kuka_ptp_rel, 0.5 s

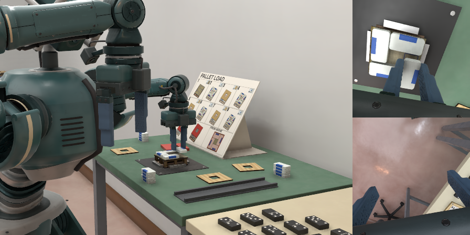R joints 146 51 -115 111 -51 98 -124, 353 -221 272, 0 0 -100, 0 100 0, 110. L joints 97 134 -90 128 -91 97 133, 142 520 60, 0 0 -100, 65 76 0, 25. Torso joints 302. Base. Camera 775 -974 456, -39 90 -18, 92 39 0

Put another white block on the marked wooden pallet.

L: PTP_REL {A1 -0.38, A2 0.58, A3 -2.86, A4 0.28, A5 -1.73, A6 -2.64, A7 -0.20}
L: GRIP(15.6)
